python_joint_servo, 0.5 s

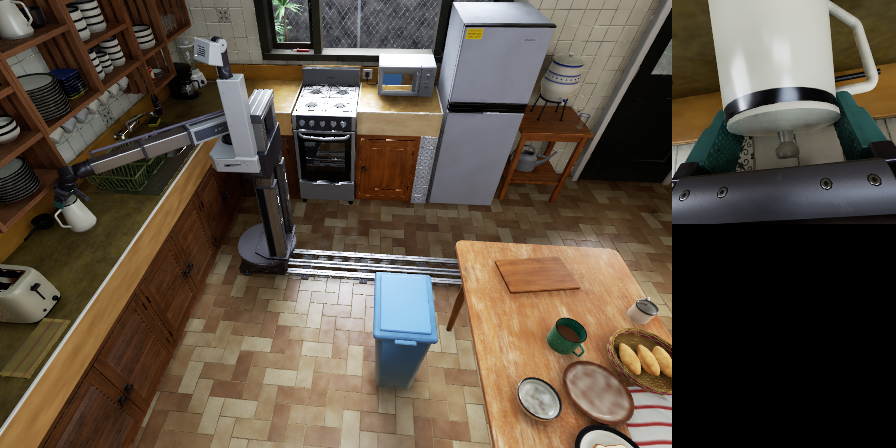R joints -42 215 215 -23 -66 47, 766 555 175, 54 0 -84, 0 100 0, 86. Torso joints 759. Base. Camera -713 1809 1297, 7 -72 -69, -100 -8 -2
arm.servo_j([-0.732, 0.215, 0.215, -0.404, -1.151, 0.820])
arm.gripper.move(0.086)
torso.move(0.759)
base.move(0.000, 0.000, 0.000)

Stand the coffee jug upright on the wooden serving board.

arm.servo_j([-0.733, 0.214, 0.214, -0.404, -1.150, 0.820])
arm.gripper.move(0.076)
torso.move(0.786)
